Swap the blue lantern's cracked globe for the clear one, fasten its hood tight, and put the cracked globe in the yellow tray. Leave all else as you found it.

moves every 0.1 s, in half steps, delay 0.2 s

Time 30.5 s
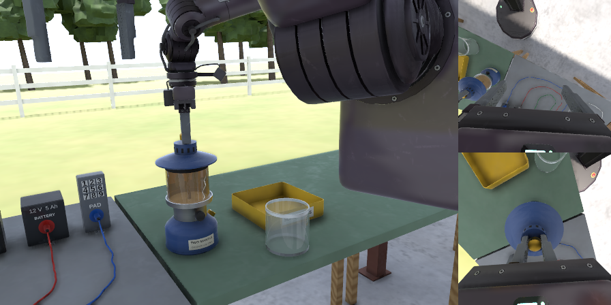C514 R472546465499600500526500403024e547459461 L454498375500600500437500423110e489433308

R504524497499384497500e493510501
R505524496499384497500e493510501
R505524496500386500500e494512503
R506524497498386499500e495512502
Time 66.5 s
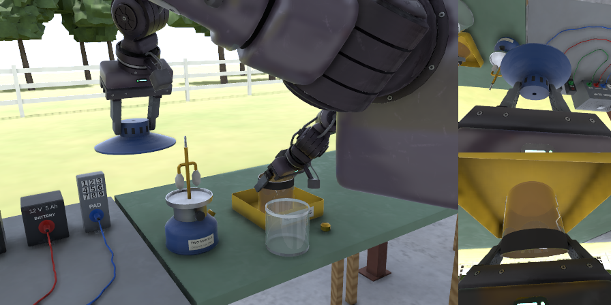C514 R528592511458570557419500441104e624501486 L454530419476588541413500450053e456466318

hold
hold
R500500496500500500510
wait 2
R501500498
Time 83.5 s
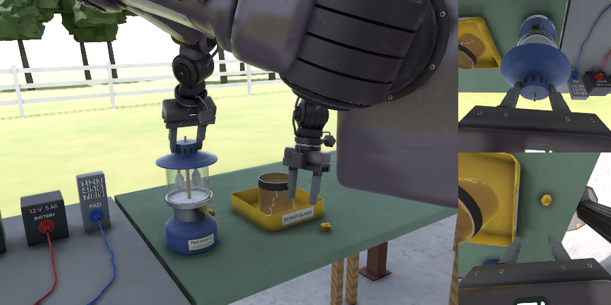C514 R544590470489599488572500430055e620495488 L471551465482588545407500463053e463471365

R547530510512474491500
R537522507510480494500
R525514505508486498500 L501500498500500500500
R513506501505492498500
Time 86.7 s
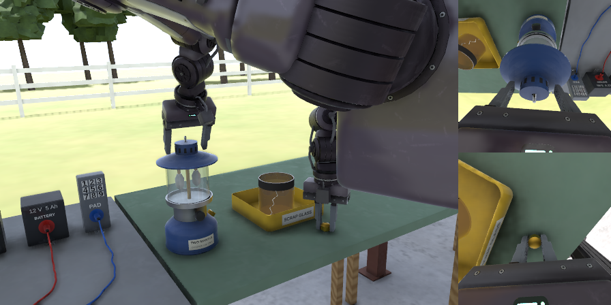C514 R559611474500600499589500453024e619500488 L471551465483588544407500463078e463471365

R501488498 L501490494
R499476497 L504482489
R493460496500496500500 L506468481
R487448495500490500500 L507456472
R476440494500484500500 L502450460
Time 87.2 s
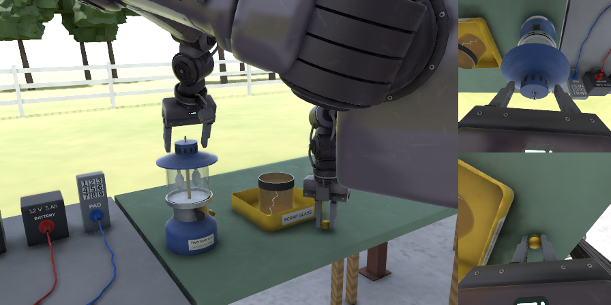C514 R559609474500600499589500453023e620499487 L472550464483588544407500463078e463470364

R464440494501476498500 L494452449500498500500e493474459
R451442493501468498500 L483460436500494500500e489476446
R445446492500464500500 L470470426500492500500e483486436
R443450491500464500500 L462476417500492500500e480496425
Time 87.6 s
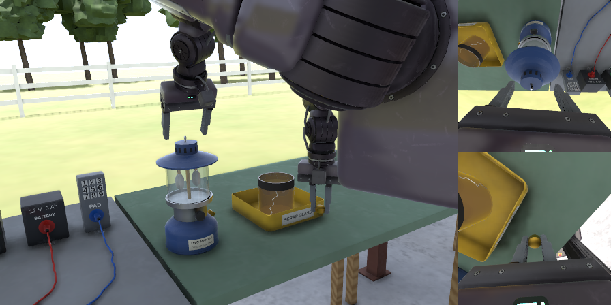C514 R554597473500600499594500465023e619497488 L472540457482588545407500463078e461465356

R443450491500464500500 L458480412500492500500e483500420
R445448492500462500500 L457482409500490500500e487504417
R445448492500462500500e441462504 L458482412500490500500e491506417
R445450492500464500500e435446498 L463484419498492499500
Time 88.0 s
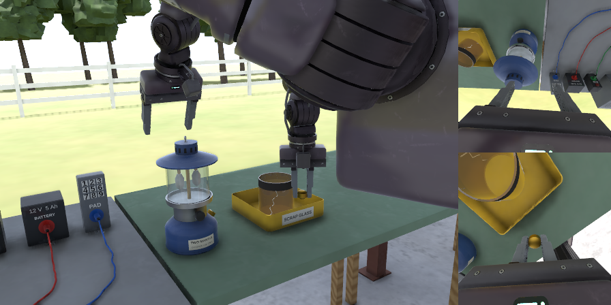C514 R541586472501600499600499492023e607492491 L464534440479588544410500457078e457463339

R445450492500464500500e438440493 L469486432498494499500
R445448492500462500500e444444489 L476490452500496500500
R445448492500462500500e444446485 L487494470500496500500
R444450494500464500500e445454483 L494496485
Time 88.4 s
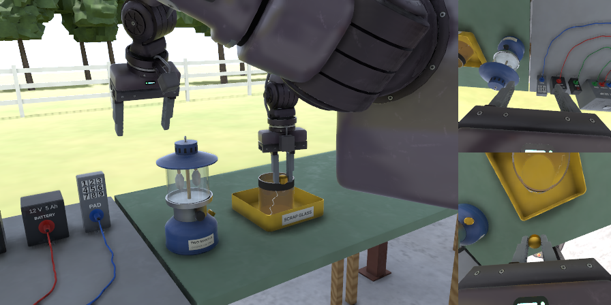C514 R529574471501600499598499520023e595481490 L456531422477588542413500451078e456465321

R446450495499464502500e449464481
R447450493499462502500
R447450493502462501500e450460474
R445448492502464501500e448450466
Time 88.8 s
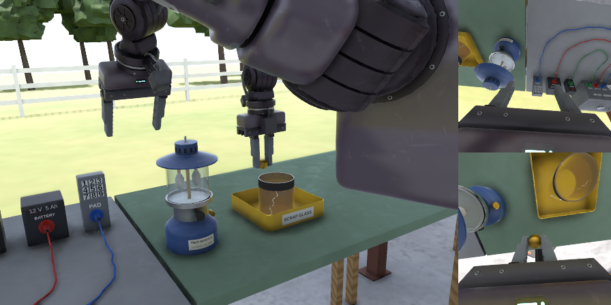C514 R516563469501600499588500547023e584471487 L454530419476588542413500450078e457466317

R445448492500464500500e451458465
R445450492500464500500e452470466
R447450493500464500500
R447448493500462500500
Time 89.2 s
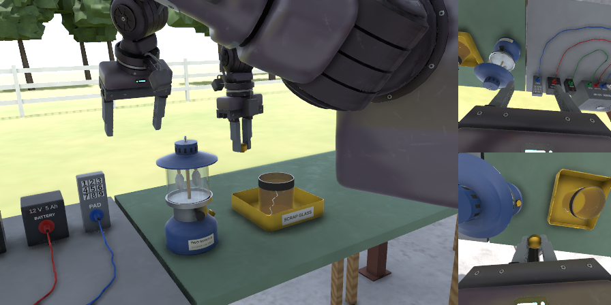C514 R504552468501600500571500570023e574462480 L454530419476588542413500450078e456465317

R447450493499462502500
R447456493499464502500
R447462493500464500500
R447472493502462501500
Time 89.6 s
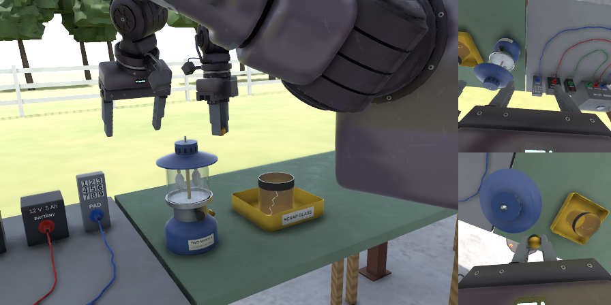C514 R493543467501600500551500586023e564456472 L454530419476588541413500450078e457465317

R448482494502462501500
R453490494500468500500
R459492495499472502500
R474496497499480502500 L504498500
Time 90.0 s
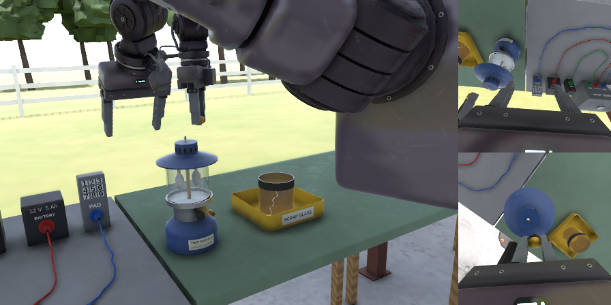C514 R479535465501600500522499598023e554453463 L453530419476588542413500450078e457465317

R488498498502488501500
R498498499
R503498499500498500500
hold
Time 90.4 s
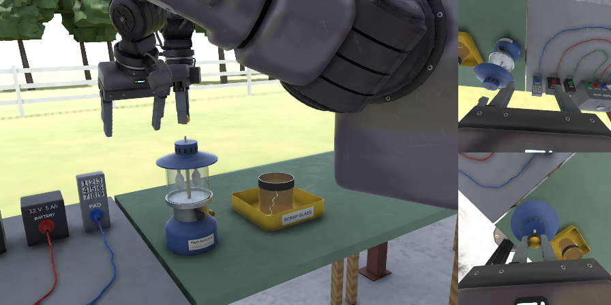C514 R472534465501600501506499600023e547454457 L453530419476588542413500450078e457465317

R504500500
hold
hold
R506500501 L504498500
R510500503 L505498503
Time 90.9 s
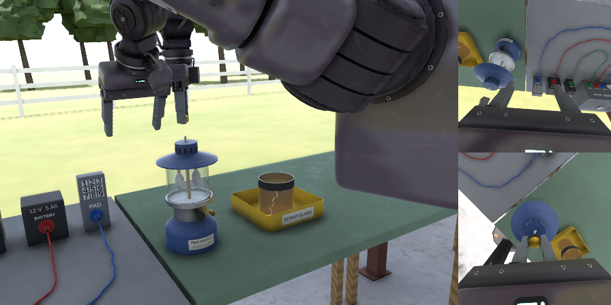C514 R471534465501600501505499600023e547454456 L454530419476588542413500450078e457465317

hold
hold
hold
hold
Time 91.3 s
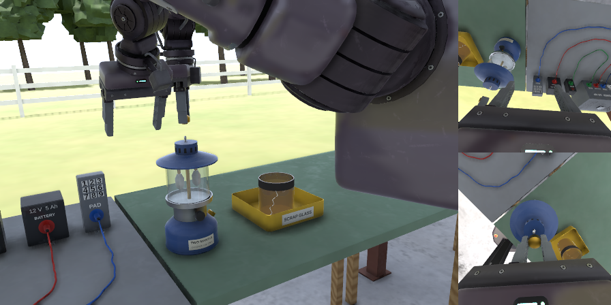C514 R472534465501600500505499600023e548454457 L454530419476588542413500450078e457465318

R503504499
R504510497
R504516497
R504522497
R503524499
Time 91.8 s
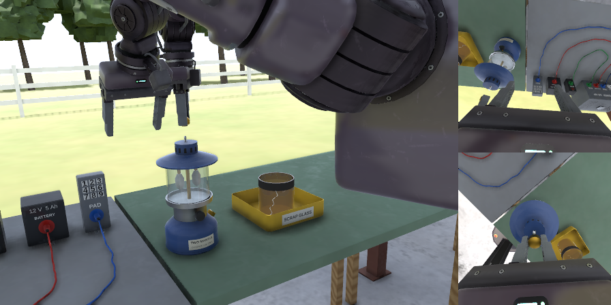C514 R472536465501600501505499600023e547455457 L454530419476588542413500450078e457465318

R504524500
R504522500
R503518499
R503514499
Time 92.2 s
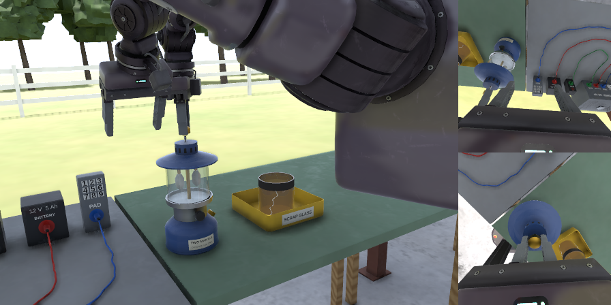C514 R472542465501600500505499600023e547457459 L454530419476588542413500450078e457465318

R505512498
R505508498
hold
R504506500
